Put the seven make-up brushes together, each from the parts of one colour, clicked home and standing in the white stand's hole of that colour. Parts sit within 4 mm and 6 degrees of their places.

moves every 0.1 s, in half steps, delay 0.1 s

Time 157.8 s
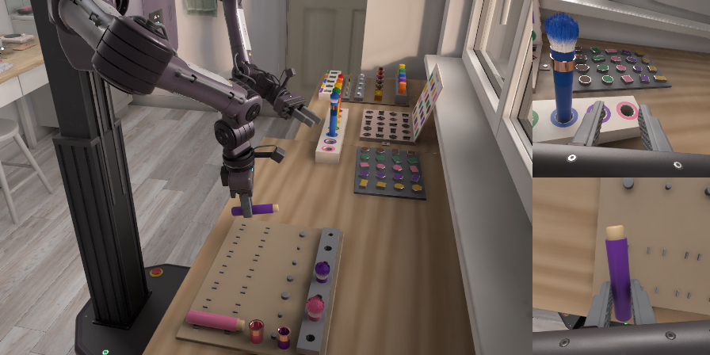C530 R489659484513599510501510400020e451550421 L536651589574535442445480419040e468560659

R508480545505472478500 L455488418473524508500
R508482545505472478500 L457488419474524510500
R510482545505472478500 L456488420475524510500e526520478
R510480545505474476500 L456488422475524510500
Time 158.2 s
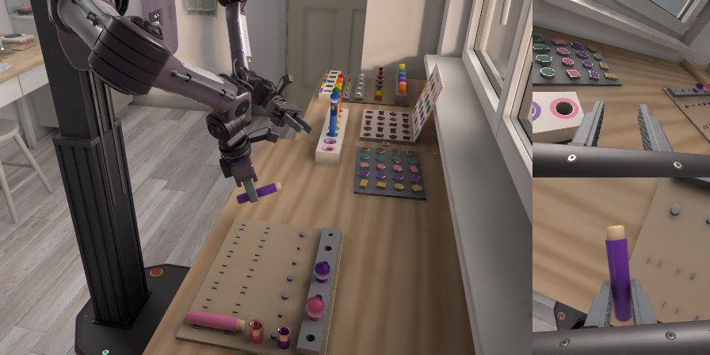C530 R492655494525595518525512404020e450550420 L527648571559525423434461436040e471564655

R508480545503474477500 L458488421476526511500
R508480545503474477500e507500505 L456488422478526513500
R508480545503474475500e510498506 L454488422478526513500
R509480541501476475500e508504507 L454490422478526513500
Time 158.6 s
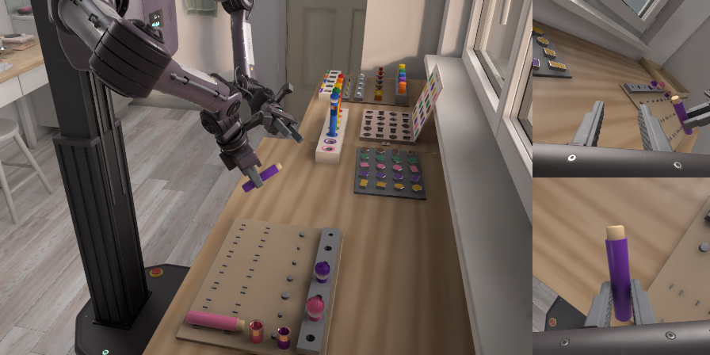C530 R494651505536589527546509411020e450551421 L518646554541515410428445458040e476569650

R507484533500482480500 L454490422480526513500
R503488524501488485500 L454488424480528513500
R501492514500492492500 L457488426482528512500
L458488430484526512500
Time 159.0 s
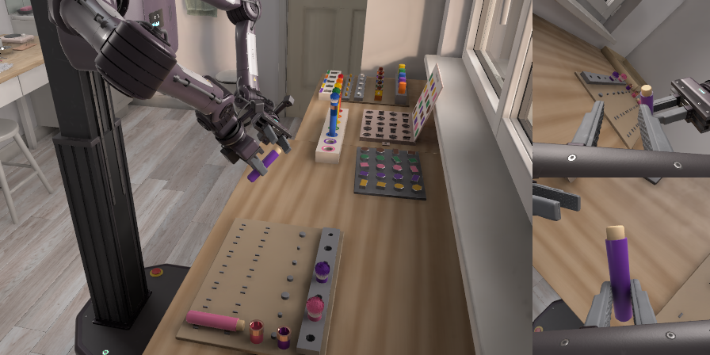C530 R496647512545583533558501419020e452552422 L508644537521502402428432483040e481576642

L463490443488522511500
L475494462492516508500e513516468
L485496481495508503500
hold
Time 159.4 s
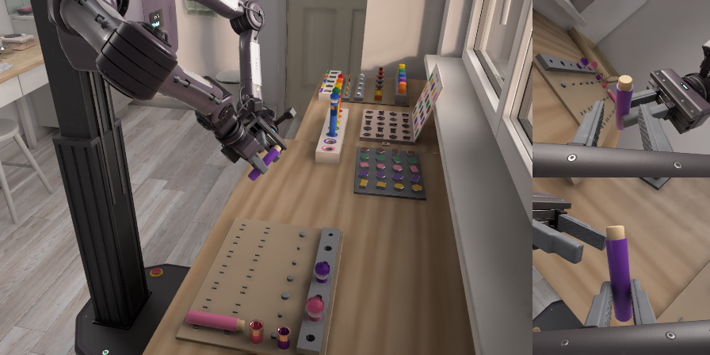C530 R496647513546582534560500420020e452552422 L501642524505494400433426502040e484581634

L498498498500500500500
hold
hold
L500500490
